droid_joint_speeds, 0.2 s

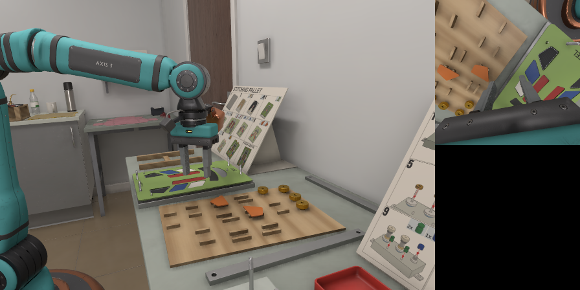R joints 44 -1 104 0 77 -72, 477 -401 79, 0 0 -100, -46 89 0, 50. Camera 112 -980 310, 58 78 -24, 79 -61 -4

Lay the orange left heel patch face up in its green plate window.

[0.12, 0.21, -0.17, 0.01, -0.04, -1.49, 0.55]
